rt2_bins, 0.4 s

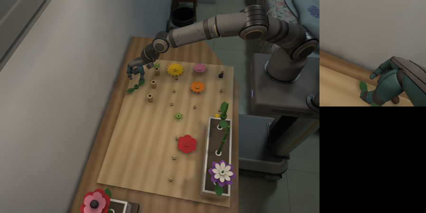R 684 154 123, 7 33 -94, 97 -23 -1, 19, tips 12 17 104, 13 61 105, 6 36 62. Base. Camera 414 735 878, 16 -51 -85, -98 -18 -7

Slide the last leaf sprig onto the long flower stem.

0 137 114 103 128 128 123 197 128 128 128 128 128 128 128 128 128 128 128 128
